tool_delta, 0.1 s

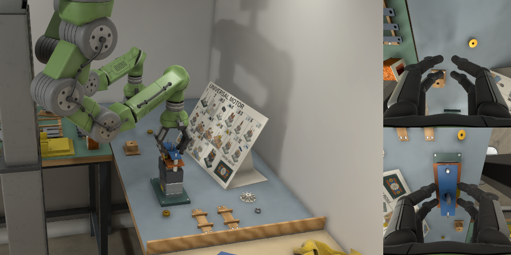R -17 729 1408, 0 100 0, -95 0 -31, 40, tips 18 -28 147, 18 28 146, -18 28 146, -18 -28 147. L -193 793 1826, 0 100 0, 95 0 30, 14, tips 18 15 147, 18 -15 146, -18 -15 147, -18 15 147. Base. Camera 1703, 3 42 91, 100 -7 0

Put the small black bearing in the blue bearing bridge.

R500500495500500500499t500501500i500499500m500500500r500500500 L500500500500500500499t500500500i500500501m500500500r500500500 B500500500
